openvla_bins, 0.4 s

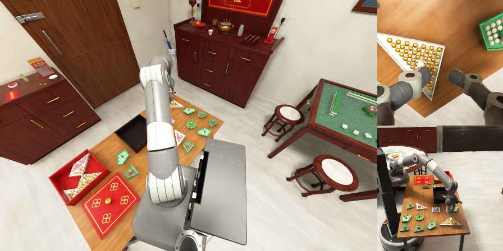R -175 -242 1042, -9 61 78, -98 10 -19, 22, tips 0 -24 176, 30 125 157, 0 21 178, -30 125 157. Base. Head -76 53. Camera 812, 0 -60 -80

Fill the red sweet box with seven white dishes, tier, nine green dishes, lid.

146 122 150 128 129 129 36 128 128 128 128 128 128 128 128 128 128 128 128 128 128 128 128 128
